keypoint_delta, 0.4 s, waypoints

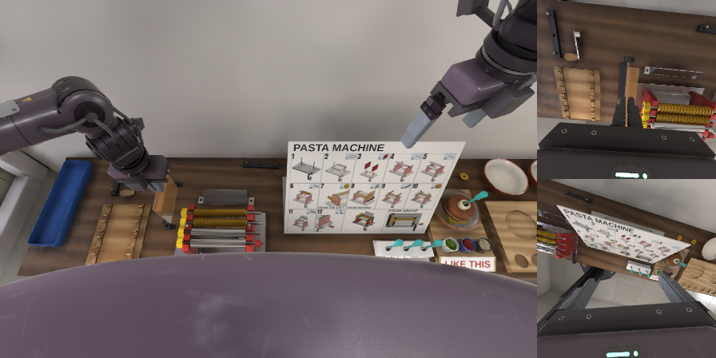R 277 331 258, 0 100 0, 94 0 34, 110. L -280 589 275, 0 100 1, 100 0 -1, 3. Base. Head 0 63. Camera 768, 0 89 45, 100 0 0

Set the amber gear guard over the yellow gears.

R501501501500499500500499501 L502499423498500497507501497 B500500500
